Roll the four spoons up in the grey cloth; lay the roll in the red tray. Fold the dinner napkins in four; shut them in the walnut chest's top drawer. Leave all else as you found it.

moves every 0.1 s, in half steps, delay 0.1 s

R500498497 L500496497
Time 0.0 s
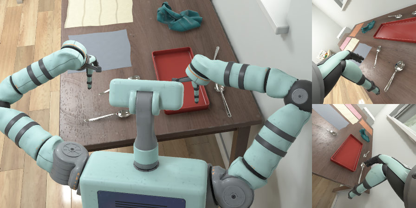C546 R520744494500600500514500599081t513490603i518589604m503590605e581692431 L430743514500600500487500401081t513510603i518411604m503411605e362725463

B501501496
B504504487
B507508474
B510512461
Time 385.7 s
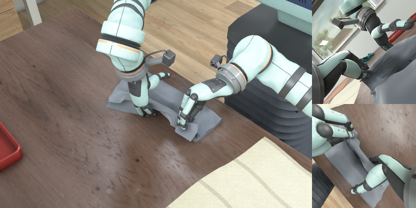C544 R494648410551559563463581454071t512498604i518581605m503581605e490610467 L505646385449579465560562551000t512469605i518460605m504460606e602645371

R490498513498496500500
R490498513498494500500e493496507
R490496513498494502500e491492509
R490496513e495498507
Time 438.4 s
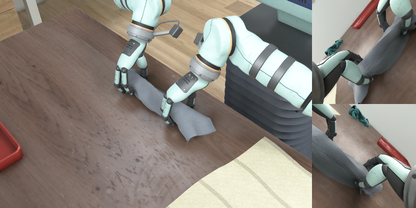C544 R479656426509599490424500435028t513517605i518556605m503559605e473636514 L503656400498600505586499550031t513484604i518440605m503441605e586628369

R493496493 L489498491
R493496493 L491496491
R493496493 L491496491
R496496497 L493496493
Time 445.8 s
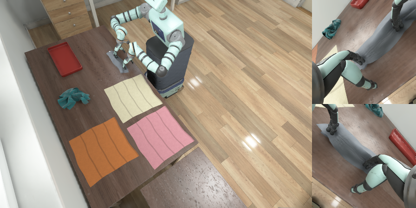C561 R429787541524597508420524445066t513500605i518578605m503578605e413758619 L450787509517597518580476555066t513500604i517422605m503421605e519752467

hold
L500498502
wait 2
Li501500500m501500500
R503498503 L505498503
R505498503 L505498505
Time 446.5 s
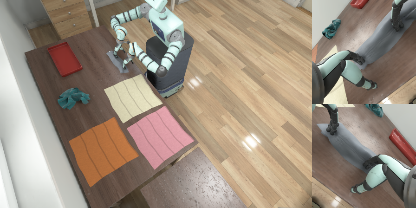C561 R429787541524597508420524445066t513500605i518578605m503578605e413758619 L450787509517597518580476555066t513500604i518422605m504421605e519752467

R507498504 L508498506
R508498506 L510496506
R508496506 L510496506i499500500
R510496506 L510498508
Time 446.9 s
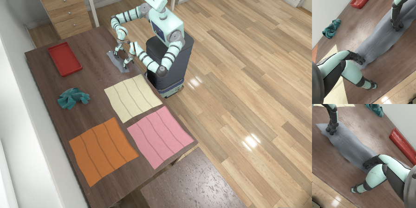C561 R430788542524597508420524445066t513500605i518578605m503578605e413758619 L452787510517597518580476555066t513500604i518422605m504421605e519751467

R510498506 L510498508m499500500
R507496504 L510496506
R507496504 L510496506
R510498506 L512496507
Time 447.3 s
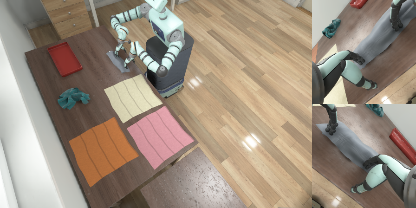C561 R432787543524597508420524445066t513500605i518578605m503578605e412757619 L453787511517597518580476555066t513500604i517421605m503421605e520751466

R510498506 L512496507
R508496506 L510496508
R508498506 L510498508
R508498506 L510498508
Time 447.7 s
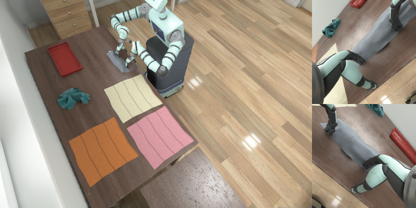C561 R434788544524597508420524445066t513500605i518578605m503578605e412757620 L456787512517597518580476555066t513500604i517421605m503421605e520750466

R510496506 L510496506
R510496506 L510496506
R508498506 L510498508
R508498506 L510500508
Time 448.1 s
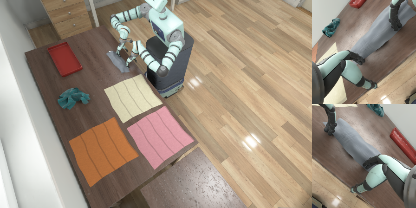C561 R435788545524597508420524445066t513500605i518578605m503578605e412756620 L458787514517597518580476555066t513500604i517421605m503421605e521750466

R508498506 L510500508
R509498504 L510500508
R507498504 L508500506
R505498503 L507498504
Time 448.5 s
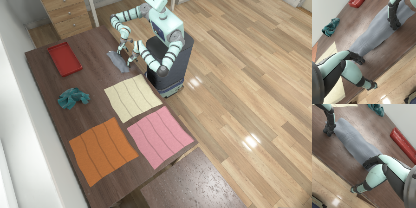C561 R437788546524597508420524445066t513500605i518578605m503578605e412756621 L459788515517597518580476555066t513500604i517421605m503421605e521750465

hold
Rm500501500
R502498501
hold
Rm501500501
hold
hold
R502498501
Rm500501500
hold
hold
R502498501
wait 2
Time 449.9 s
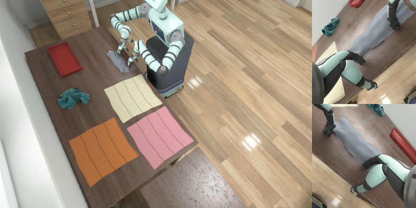C561 R437788546524597508420524445066t513500605i518578605m503579605e412756621 L460788515517597518580476555066t513500604i517421605m503421605e521749465

hold
Rm499500500
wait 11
Rm500500501
hold
Rm501500500
hold
hold
hold
hold
Rm500501500
hold
Rm499501500
hold
hold
hold
Rm500500501
hold
hold
hold
hold
Rm500501500
hold
hold
hold
hold
hold
Rm500501499
hold
hold
hold
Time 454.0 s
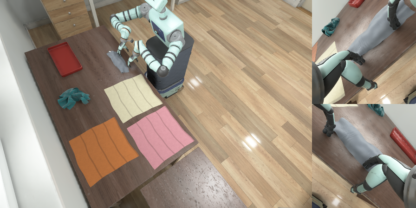C561 R437788546524597508420524445066t513500605i518578605m503579605e412756621 L460788515517597518580476555066t513500604i517421605m503421605e521749465

hold
Rm500500501
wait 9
R501492504498500500500 L500490500
R500484508494500501500 L500480500500500502500
R496474511490502500500 L500470502499500502500
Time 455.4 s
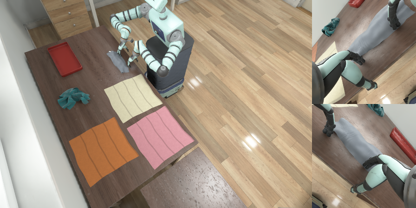C561 R437787546524597507420524445066t513500605i518578605m503579605e412755621 L460787515517597518580476555066t513500604i517421605m503421605e521749465

R495470513487502499500 L500466502497500503500
R491470516485502499500 L498466499497500505500
R486472518485504499500 L495468497499500504500
R474480520485502497500 L488478493497500505500
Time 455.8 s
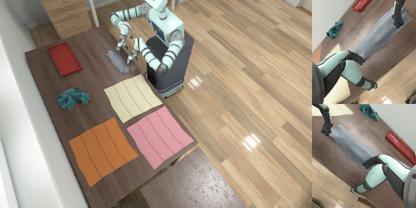C561 R435782548524597498419519444066t513500605i518578605m503579606e411754627 L459781515514598516580479556066t513500604i517421605m503421605e520744465

R463488525483502496500e510534561 L481486488495500505500
R457492528482502494500e515538566 L476490487496500507500
R453492527482502494500e519534563 L476492487496500507500
R453492527481504496500 L476492487496500507500
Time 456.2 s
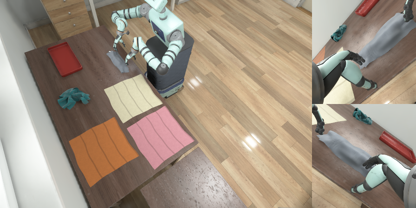C561 R428779553527595485419514443066t513500605i518578605m503579606e413759640 L455778512510599514581484556066t513500604i517421605m503421605e520743465

R455494527481504496500 L476492485496500507500
R457494526483502496500 L478492485496500507500
R459496526483502496500 L478494485494500508500e493520506
R464502521485502495500 L476496485496500507500
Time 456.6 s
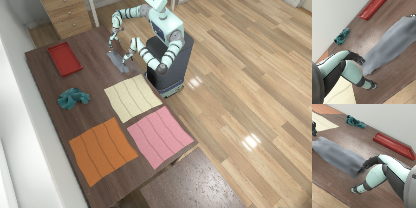C561 R417778559530591471418509443066t513500605i518578605m503579606e418765654 L449777509505599511582489556066t513500604i517421605m503421605e519745466

R470510513488502494500 L476500485495500505500
R477516505490502494500 L478502485495500505500
R481518504490502494500 L480502486497500507500
R481520504491500496500 L480502486497500507500
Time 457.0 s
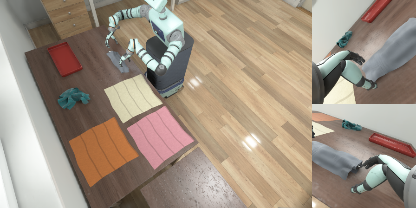C561 R410780561534586462418507443066t513500605i518578605m503579606e422770660 L443777505501600507582495557066t513500604i517422605m503421605e517748467

R482520502493500496500 L481502488497500505500
R490518500495502497500 L484502491497500505500
R496514499496502499500e511524493 L490500492
R501508496498500499500e508520490 L497498497
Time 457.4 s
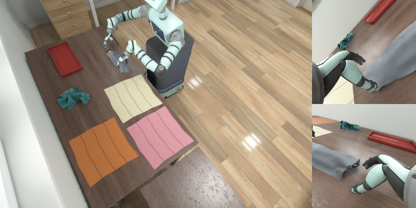C561 R406785562537583457418507443066t513500605i518578605m503579606e426775661 L438778502498600505582499557066t513500604i517422605m503421605e516750468

R506506492
R508504492
R508502492
R508498492
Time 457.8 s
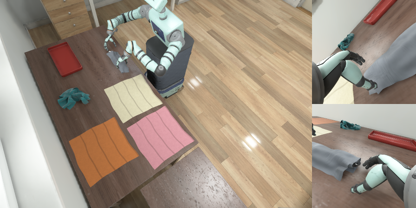C561 R406787561537582456418507443066t513500605i518578605m503579606e427778660 L438778502497600505582500557066t513500604i517422605m503421605e516751468

R508496490
R508496490
R508496492
R508496492
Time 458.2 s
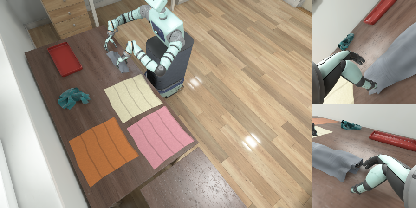C561 R407787558537582456418507443066t513500605i518578605m503579606e427778658 L438778502497600505582500557066t513500604i517422605m503421605e516751468

R510496491
R510496491
R508496490
R508496490
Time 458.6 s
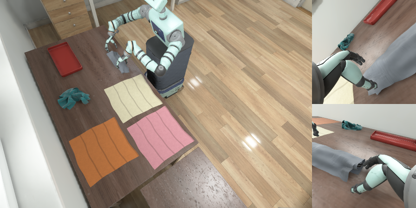C561 R409787557537582456418507443066t513500605i518578605m503579606e426779657 L438778502497600505582500557066t513500604i517422605m503421605e516751468

R508498492
R508498492
R508496492i500501501
R509496494
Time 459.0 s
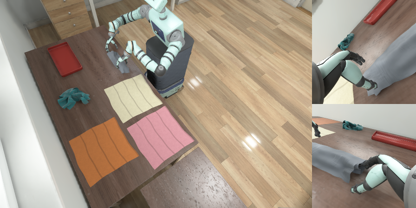C561 R410787554537582456418507443066t513500605i518578605m503579606e426779655 L438778502497600505582500557066t513500604i517422605m503421605e516751468

R507496494
Ri500499500
hold
hold
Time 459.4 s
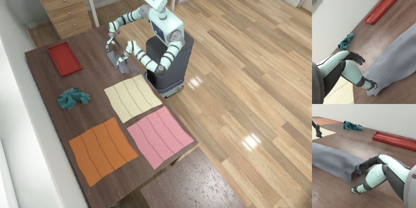C561 R411787553537582456418507443067t513500605i518579606m503579606e425779654 L438778502497600505582500557066t513500604i517422605m503421605e516751468

R501496504500500502500t500494500i500506500m500506500 L502498500t500505500i501495500m500495500
R499492506502500501500i500507499 Lt500506500i501494500m500494500
R498488511505500503500 L504498499
R496484511508500506500i500500499 L505498497i500498500
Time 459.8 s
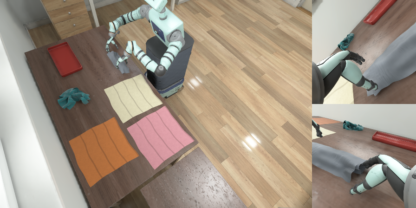C561 R411787554537582457418507444076t513495605i518585606m503583606e425779654 L438779502497600505582500557074t513504604i518417605m503418605e516751468

R492478502511498512500
R490474492516498515500 L504498499
R488472484519500518500
R489470478519500520500 L502498500
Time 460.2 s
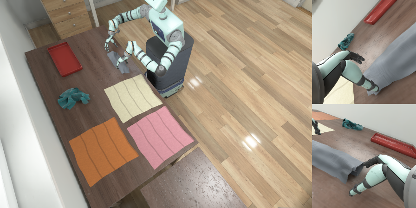C561 R409783555530588465418505443077t513494605i517581607m503585606e421773652 L438779501497600505582500557078t513506604i518415605m503415605e517751467

R492472473519498522500
R498476472519498520500
R503486469521500518500
R508496463521500518500e490486430
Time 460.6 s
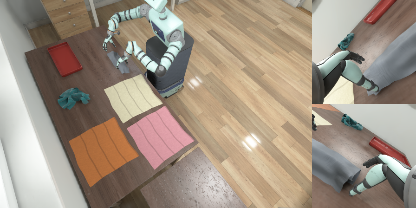C561 R406778549516596479418501443077t513494605i517581607m503585606e415765641 L438779501497600505582500557078t513506604i518415605m503415605e517751467

R510500463520500516500 L502498500
R511504469517500512500 L502502501
R510510479510500508500 L502508501
R506514490505500505500 L502512501
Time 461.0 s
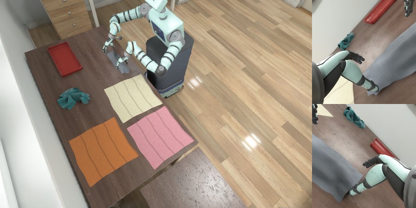C561 R407779542505600494418500443077t513494605i517581607m503585606e413761628 L438779501497600505582500557078t513506604i518415605m503415605e517751468

R504516499 L502516501
R502518501 L502516501
R502518501 L502518501
R502518500 L502520501
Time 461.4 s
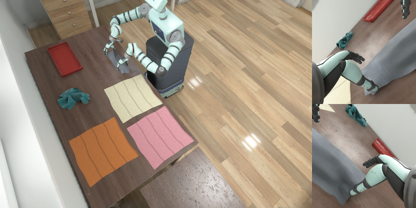C561 R407783541502600496417500444077t513494605i517582607m503585606e414763626 L438783501497600505582500557078t513506604i518415605m503415605e518754468

R502518500 L502518501
R502518501 L502516501
R502512501 L502512501
R502506501 L502506501
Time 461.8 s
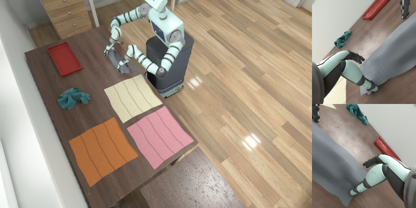C561 R407788541503600496418500443077t513494605i517582606m503585606e415766627 L438788501497600505582500557078t513506604i518415605m503415605e519757468

R500502502 L500502500
hold
L502496501
hold
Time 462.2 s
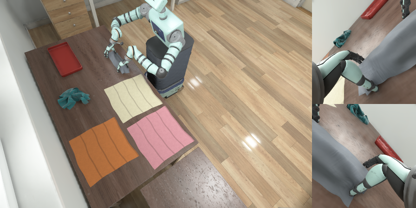C561 R407789541503600496418500443077t513494605i517582606m503585606e415766627 L438790501497600505582500557078t513506604i518415605m503415605e519758468

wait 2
Rt500505500i500500499m500495500 Lt500494500i500507500m500506500
Rt500511500i500494499m500489500 Lt500488500i500512500m500512500
Rt500511500i500494499m500489500 Lt500488500i500512500m500512500
Rt500510500m500489500 Lt500489500i500512500m500512500
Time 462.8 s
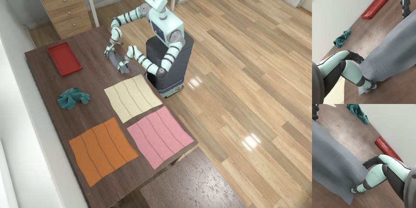C561 R407789541503600496418500443064t513501605i517578607m503578606e415766627 L438789501497600505582500557062t513498605i518424605m503423605e519758468

Rt500510500i500494499m500488500 L500498500t500488500i500512500m500512500
Rt500510500i500490500m500488500 Lt500488500i500512500m500512500
Rt500510500i500489500m500488500 L502496501t500489500i500512500m500512500
Rt500509500i500489500m500487500 Lt500490500i500512500m500512500
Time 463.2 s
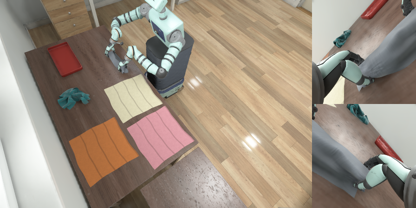C561 R407789541503600496418500443041t513513605i517569606m503564606e415766627 L438790501497600505582500557036t513485605i518437605m503437605e519758468

Rt500510500i500488500m500487500 Lt500490500i500512500m500511500
Rt500511499i500487499m500493499 Lt500489500i500507500m500505500
Rt500507500i500493500m500498499 Lt500494499i500506499m500504500
Rt501507498i500496499m500495498 Lt500493499
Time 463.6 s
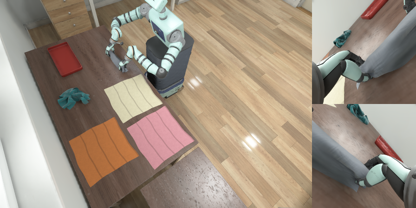C561 R407789541503600496418500443021t512521605i517555605m503553606e415766627 L438789501497600505582500557016t512476605i518447606m503448605e519758468

Rt501508498i500497499m500494499 Li500506498
Rt501508498i500496499m500493499 Lt501492498i499507498m500502499
Li499507498m500502499
R502498501 Lt501493498m500502499
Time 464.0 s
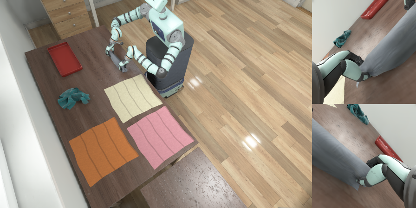C561 R407789541503600496418500443015t513524604i517551605m503552606e415766627 L438789501497600505582500557009t513472604i518451605m503450605e519758468

Rt501506498i500498499m500495498 L500498500
Rm500495498 L498496500
Rt500505499 Li500504499
R504496501 L500496500
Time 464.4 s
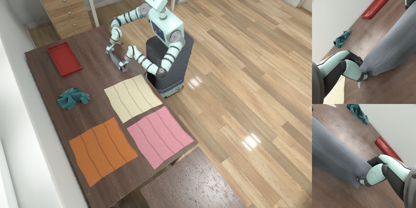C561 R407789541503600496418500443011t513526604i517550604m503549606e415766627 L438789501497600505582500557007t513471604i517452605m503451605e519758468

hold
Rt501505499
hold
hold
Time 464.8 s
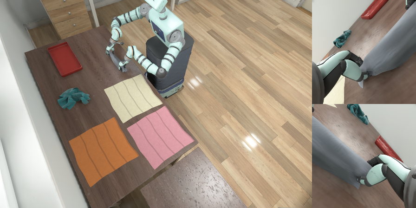C561 R408789541503600496418500443010t512527604i517550604m503549605e415766627 L438789500497600505582500557006t513471604i517453605m503452604e519758468

Lm500502499
hold
hold
Lm501501500
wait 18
Rt501508497i500497499m501495498 Lt501492497i500506498m500502499
R502494501t502509497i500496499 L502494501t501491497
R502492501498500500500 L502492501499500502500m500503499
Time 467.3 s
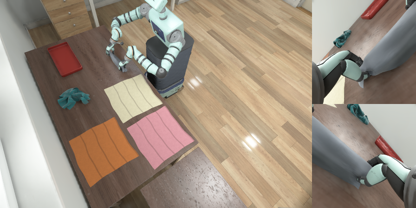C561 R408789541503600496418500443010t512527604i517550604m503549606e415766627 L438789500497600505582500557005t513470604i517453605m504452605e519758468

R500490502499500502500 L500488500
R502488501499500502500 L500488500
R502488501 L500488502499500502500
R502488501499500502500 L500488502
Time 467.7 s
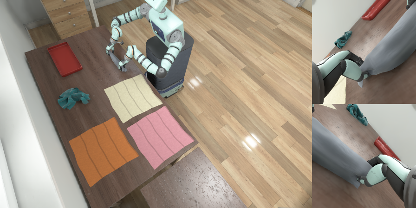C561 R408788541502600495418498443009t512528603i518549604m504549605e415766627 L437788500496600504582501557003t513469603i517454604m504453604e519757468

R502486501m500495498 L502486500499500502500
R502484501499500502500 L502486500497500503500
R502484501497500505500 L500484500497500503500
R502482500497500505500 L500482500497500505500
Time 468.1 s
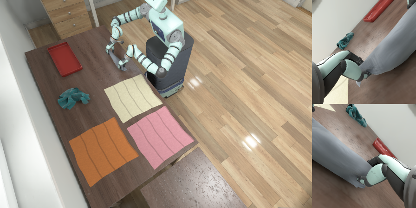C561 R408786541500600494418496443009t512528603i518549604m504548605e414765627 L437786500494600502582504556002t513469603i517455604m504453604e519756468

R502480500495500505500 L500482500497500507500
R504480501496500507500 L500480500496500507500
R502480501496500507500 L500480502495500505500
R502480501495500505500 L500480502495500505500
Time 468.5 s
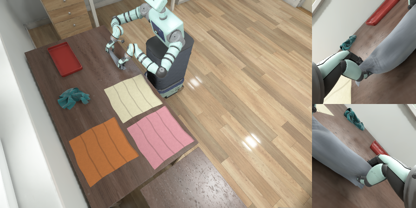C561 R408782541495599491418491443009t513528603i518549604m504548605e414764628 L437782500489599499582509556002t514468603i517455604m504453604e519755468

R502482501497500505500 L500482500497500507500
R502484501497500505500t501508498 L502486500497500505500
R502488501 L502490500i500505498
L502492501
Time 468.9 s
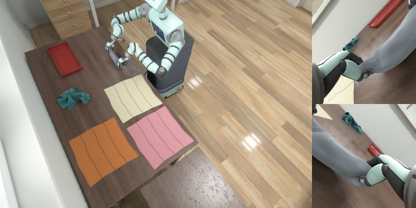C561 R408779541492599488419486443007t513529603i518549604m504547605e414763628 L436780499486599497582513556002t514468603i518455604m504453604e519754467

Rt501507498
hold
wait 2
L502494500500500502500
R500494502
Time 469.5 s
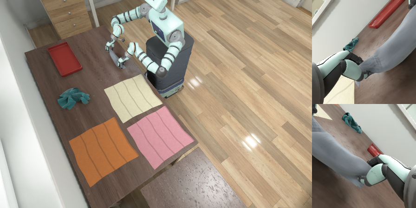C561 R408779541492599488419486444006t512529603i518549604m504547605e414763628 L436779499486599497582513556002t514468603i518455604m504453604e519754467

R500490502499500502500 L502492500499500502500
R500490502 L502488500
R501490504499500502500 L504488499499500502500
R501488504 L504488499
